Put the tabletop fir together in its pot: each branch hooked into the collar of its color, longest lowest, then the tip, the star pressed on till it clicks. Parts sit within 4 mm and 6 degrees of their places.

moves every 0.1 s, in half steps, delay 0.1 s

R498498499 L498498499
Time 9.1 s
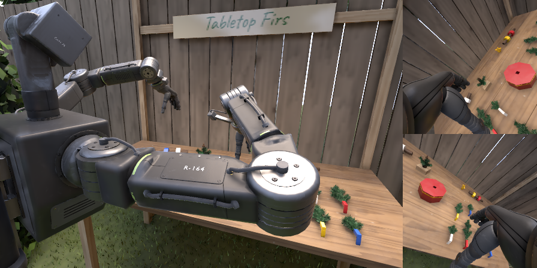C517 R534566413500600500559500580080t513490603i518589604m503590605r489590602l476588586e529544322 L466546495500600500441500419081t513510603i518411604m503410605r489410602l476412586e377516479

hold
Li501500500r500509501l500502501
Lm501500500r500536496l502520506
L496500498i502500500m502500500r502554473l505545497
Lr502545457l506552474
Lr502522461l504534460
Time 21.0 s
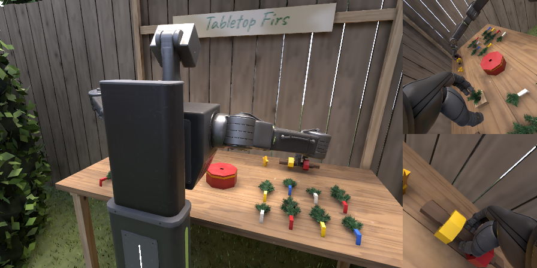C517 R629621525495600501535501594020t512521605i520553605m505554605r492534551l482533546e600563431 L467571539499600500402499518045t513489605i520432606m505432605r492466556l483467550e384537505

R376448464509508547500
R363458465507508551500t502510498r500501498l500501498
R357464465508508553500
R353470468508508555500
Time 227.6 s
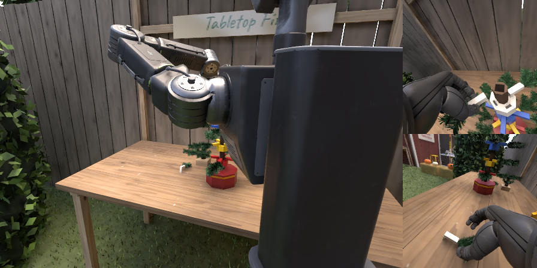C517 R626617464482586452406500535044t512511605i520568605m506568605r491534555l482533550e665532425 L511537490526596513542501409007t513474605i520454605m505454606r491464547l482465542e446486422

R479540478 L520496504500500511500e536482519
R478548474t500505500i500494500m500495500 L522498505499500513500
R481546473t500504500i500494500m500495500 L516502502
R485542474t500504500i500494500m500495500 L506508500
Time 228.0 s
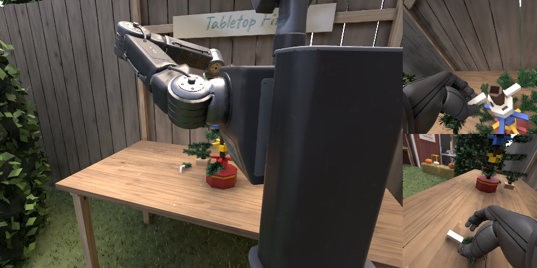C517 R623624461483585451406500534032t512516605i520561606m506561605r491534555l482533550e664535427 L514537491520597512542503409007t513474605i520454605m505454606r491464547l482465542e451483424

R488534478t500504500i500494500m500495500 L501514498
R490528481t500505500i500494500m500495500 L499522497
R495518487t500505500i500494500m500495500 L499528497
Rt500505500i500494500m500495500 L499532497
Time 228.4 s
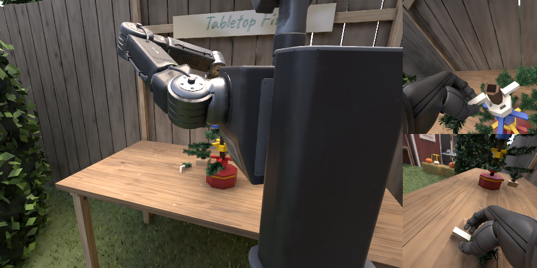C517 R622629458483585451406501534020t513521605i520554606m506555605r491534555l482533550e663537427 L514540491519597512542503409007t513474605i520454605m505454606r491464547l482465542e451484426

Rt500505500i500494500m500495500 L499536497
Rt500505500i500494500m500495500 L499538497
Rt500505500i500494500m500495500 L497528497
Ri500495500m500495500 L499516497
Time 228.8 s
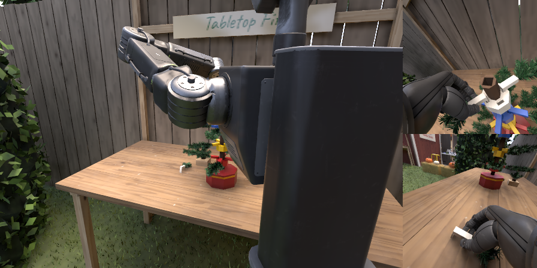C517 R622630458483585451406500534010t513526605i521548606m506549605r491534555l482533550e663537427 L514546491519597512542503409007t513474605i520454605m505454606r491464547l482465542e451487427

Rt500501499i499499499m500495500
Rt500506498i499495498m500499499
Rt501513497i498494498m499497498r500500499l500500499
Rt502518494i498491497m499495496r500500497l500500498
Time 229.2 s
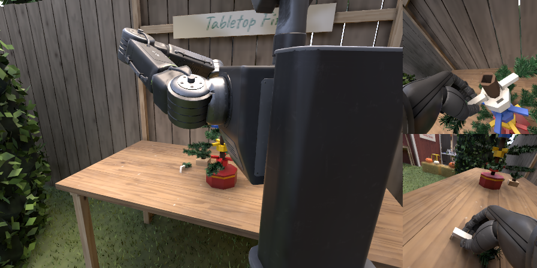C517 R622630458483585451406500534008t512526605i521546606m506548605r491534555l482533550e663537427 L514546491519597512542503409007t513474604i520454605m505454606r491464547l482465542e451487427

Rt502518494m499493497l501500498
Ri498490496l501500498
R499496497m500493497r500500498l501501498 Lt500492498i499504499m500504498
R499492497r500500498 L499502497499500502500t500499500i500501500m500501500
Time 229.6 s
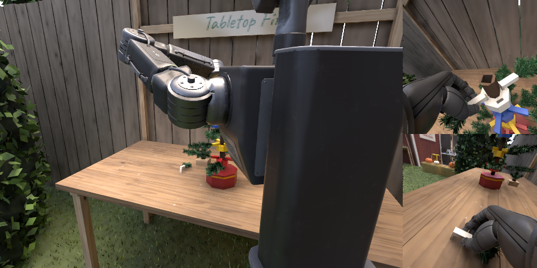C517 R622630458483585451406500534007t512527605i521546606m505548605r491534552l482533547e663537427 L514546491519597512542503409007t513474604i520454605m505454606r491464547l482465542e451487427

R498478499 Lt500501500i500499500m500499500
R496460500500502500500m499493496r500500498l500500498 Lt500502500i500498500m500498500
R490444504501506498500 L499502497500500500500t500502500i500497500m500497500
R477434508501512498500 L497498497t500502500i500497500m500497500
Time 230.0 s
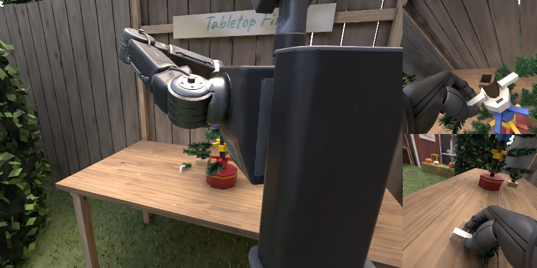C517 R621625458482585451406501535007t512527605i521546606m505548605r492534550l482534545e665535425 L515547491518598512542503409012t513477605i520452605m505452606r491464547l482465542e452487428

R468432515503518497500r500501498l500500498 L495490496t500507500i500490500m500488500r500501503l500501503
R459432520503524497500 L490478494t500512500i500485500m500484499e496490490
R454434522503526497500 L479460489501502498500t500514500i500483500m500483499r500502506l501502505e484482476
R452436523503528497500 L463442485501504498500t500509500l500501503e469478459
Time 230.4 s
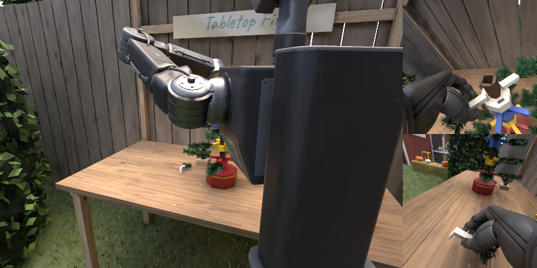C517 R616615461479587454411502545007t511527605i521546606m505548605r492535548l482534543e668529421 L513544491519598512542503409037t513487605i520438606m505437606r492465550l482466546e451486426

R450436523503528497500t504517495r500501499l500501500 L439434479501510498500t500503500r500500503l500500503
R450436523504528495500 L416444474499516497500r500500502l500500502
R448434522504528495500 L399468467497524497500r500500502
R450436523504528495500 L390496463498532495500
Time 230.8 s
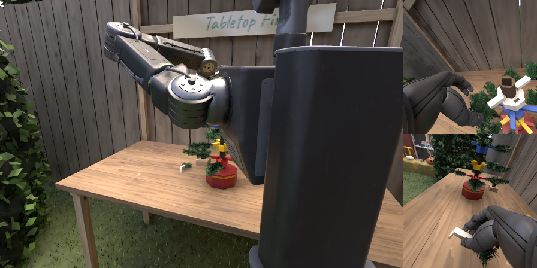C517 R607604466475588460420504559007t512527605i521546606m505548605r492536547l482535543e669526417 L501535487521597510533502406045t513490605i520432606m505432605r492466554l482467549e440486416

R449436524503528497500 L394526459498536495500l500500501e409560405
R449436524503528497500 L402552455498538495500r500500501e419572408
R450436523503528497500 L414572452498540495500e432576414
R450436523504528495500 L425586450498540495500e443574418
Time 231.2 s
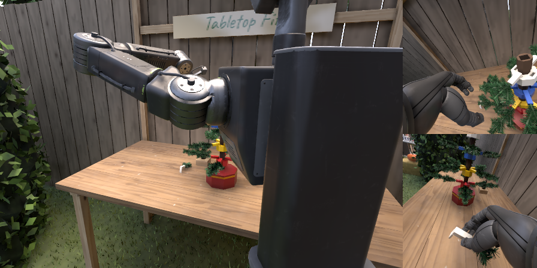C517 R599594470471589466430504571007t512527605i521546606m505548605r492536547l482535543e670524416 L486543480526597503513500401045t513490605i520432605m505432605r492466555l482467550e427496401

R455442520503526497500 L438588451498536495500
R460450518503522497500 L452578459500532496500
R471464514503516499500 L467558469499522497500
R482478506 L482534482501514498500
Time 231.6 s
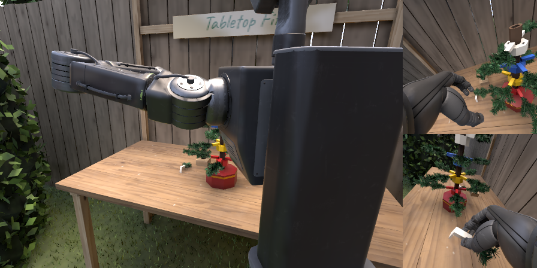C517 R594588473469590470437504578007t512527605i521546606m505548605r492536547l482535543e670523416 L479554474528596499498499400045t513490605i520432605m505432605r492466555l482467550e421506391

R492490503500506500500
Rt505517494r500501499
hold
R501498498
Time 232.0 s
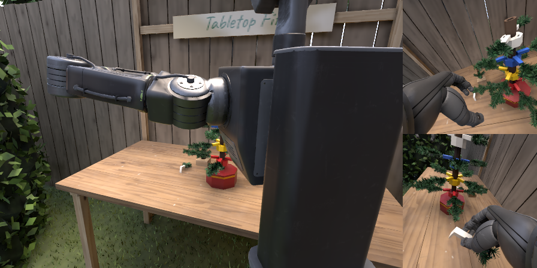C517 R593587473469590471439504579007t513527605i521546606m505548605r492536547l482535543e670523417 L478556474528596498495500400045t513490605i520432605m505432605r492466555l482467550e420507390

hold
Ri496489496
hold
hold
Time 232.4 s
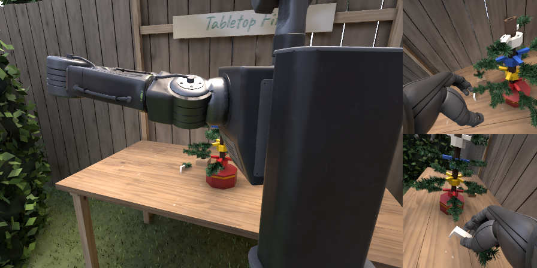C517 R593586473469590471440505580007t513527605i520547606m505548605r492537547l482535543e670523417 L478556474528596498495500400045t513490605i520432605m505432605r492466555l482467550e420507390

R503500499 L501498498
hold
hold
Rt502517494m500495498
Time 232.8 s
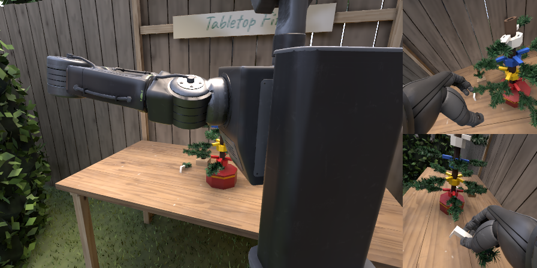C517 R593587473469590471440505580007t513527605i520547606m505547605r492537547l482535543e670523416 L478556474528596498495500400045t513490605i520432605m505432605r492466555l482467550e420507390

hold
R499498497
hold
B500504496
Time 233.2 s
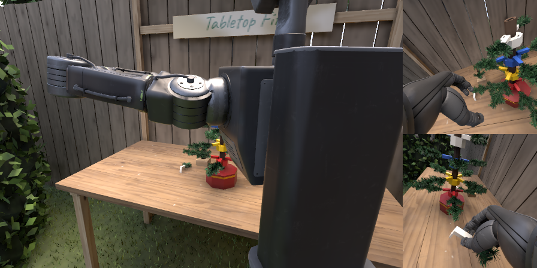C517 R593587473469590471440505580007t512528605i520547606m505548605r492537547l482535543e670523416 L478556474528596498495500400045t513490605i520432605m505432605r492466555l482467550e420507390

B500510489
B501518481
L494500498 B501525474
L494500498498500499500 B501533467
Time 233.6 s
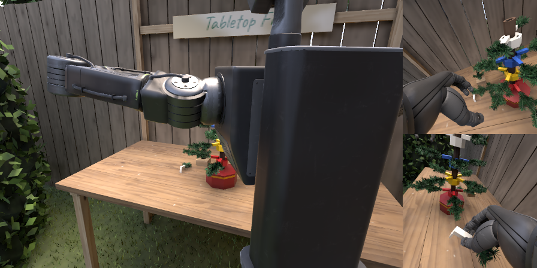C517 R592587470467590473444504583007t512528605i520547606m505548605r492537547l482535543e666523409 L477556476528596497490500401045t513490605i520432605m505432605r492466555l482467550e415507395

L496500498 B502539460
B503545453
B503551447
B503556442
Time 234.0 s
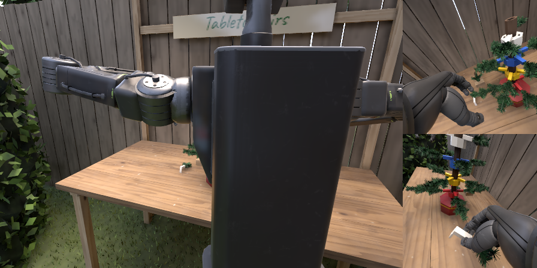C517 R587587461464590477455504589007t512528605i520547606m505548605r492537547l482535543e652523391 L474556483527596492477499403045t513490605i520432605m505432605r492466555l482467550e402507412

B504560437
B505564433
B505568430
B505570428
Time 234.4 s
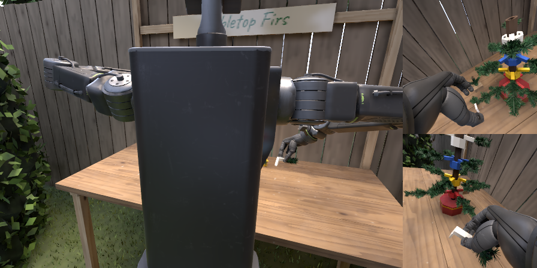C517 R577587448459590486476504597007t512528605i520547606m505548605r492537547l482535543e628523369 L471556495525596486456499410045t513490605i520432605m505432605r492466555l482467550e387507438

B506571426
B506572425
B506572426
B505570427
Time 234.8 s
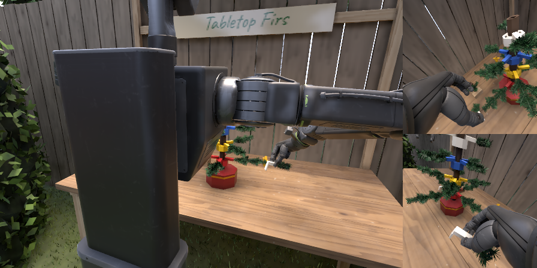C517 R565586440458590494496504600007t512528605i520547606m505548605r492537547l482535543e596523349 L471556505522596482439499421045t513490605i520432605m505432605r492466555l482467550e376507470

B505569428
B505567430
B505563434
B504559439
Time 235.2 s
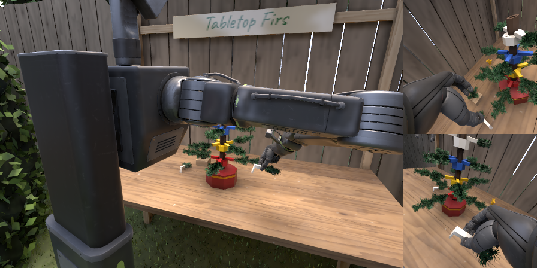C517 R552586433457590503516504599007t512528605i520547606m505548605r492537547l482535543e564523338 L473556517518596478424499435045t513490605i520432605m505432605r492466555l482467550e373507501

B504555443
B503550448
B502544455
B502537462
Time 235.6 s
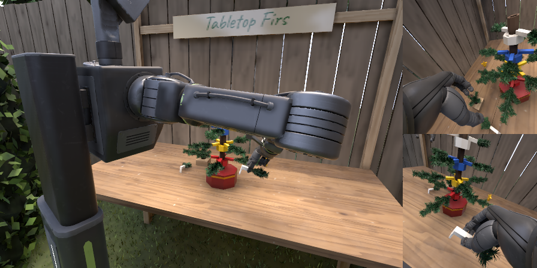C517 R541586430458590509532505595007t512528605i520547606m505548605r492537547l482535543e538523334 L476556525514596475415499448045t513490605i520432605m505432605r492466555l482467550e375507525

B502530468
B501523475
B500516483
B500509491
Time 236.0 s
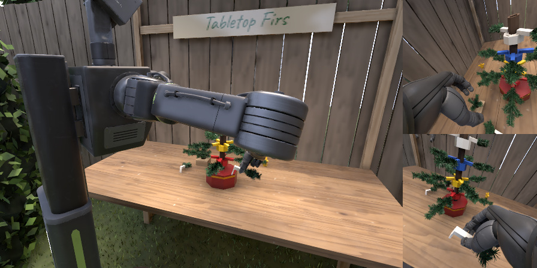C517 R536586429459590513539505592007t512528605i520547606m505548605r492537547l482535543e525523333 L478556529512596474411499455045t513490605i520432605m505432605r492466555l482467550e378507536

hold
hold
hold
hold
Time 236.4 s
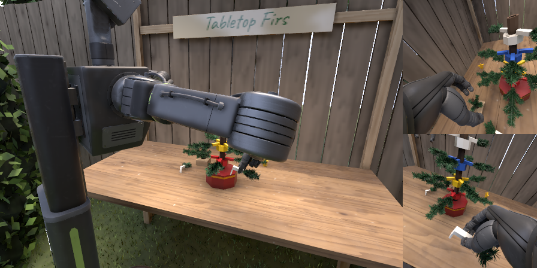C517 R535587428459590513539504592007t512528605i520547606m505548605r492537547l482535543e524523333 L479556528512596474411499455045t513490605i520432605m505432605r492466555l482467550e378507537

hold
hold
R499476513494506498500 L497514501500506500500
R501450529489512495500 L497530501498512499500
